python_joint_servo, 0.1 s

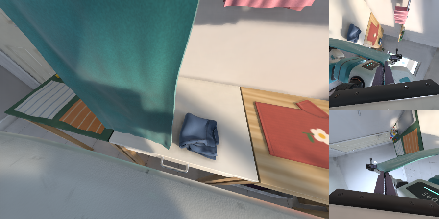R joints 155 55 -113 128 1 28 69, 277 34 1298, 5 97 -25, -42 -20 -88, 4. L joints 69 96 -29 101 -8 90 65, 279 280 1300, 5 -97 -25, 42 -21 88, 4. Torso joints 324. Base. Head 14 54. Camera 141 18 1283, 57 14 -81, 25 -97 0
right.servo_j([2.712, 0.964, -1.971, 2.233, 0.020, 0.484, 1.202])
right.gripper.move(0.004)
left.servo_j([1.203, 1.669, -0.499, 1.754, -0.136, 1.563, 1.139])
left.gripper.move(0.004)
torso.move(0.324)
base.move(0.000, 0.000, 0.000)
head.move(0.248, 0.948)

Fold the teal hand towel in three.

right.servo_j([2.712, 0.964, -1.971, 2.233, 0.020, 0.484, 1.203])
right.gripper.move(0.006)
left.gripper.move(0.006)
